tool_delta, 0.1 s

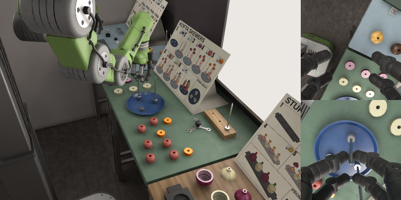R -42 662 1057, -1 100 0, 48 1 88, 5, tips 18 -10 146, 18 11 147, -18 9 145, -18 -9 145. L -295 554 1306, 0 100 0, 70 0 72, 56, tips 18 36 146, 18 -36 146, -18 -35 146, -18 36 146. Base. Camera 795, 0 59 80, 100 1 0

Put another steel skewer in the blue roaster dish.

R503508500500500445512t500493500i500506500m500507501r500493501 L500500500500500500499t500500500i500500500m500499500r500501500 B500500500
